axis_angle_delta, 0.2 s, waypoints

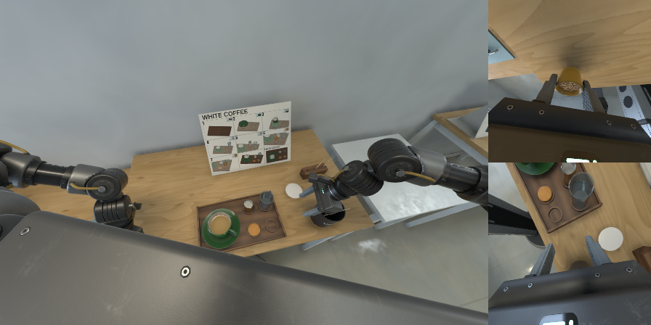R 376 -155 1008, -7 41 -91, 98 17 0, 60. L 123 427 912, -42 3 -91, -8 -100 0, 47. Base. Head 11 54. Camera 120 15 1567, 57 12 -81, 20 -98 0

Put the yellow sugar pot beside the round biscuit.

right position: 0.1 0.0 0.0; rotation: 0.36 0.93 -0.02 0.1
left position: 3.1 -4.9 0.6; rotation: 0.00 0.00 1.00 11.5; gripper: 4.1
base: 0.0 0.0 0.0
head: -0.1 0.0
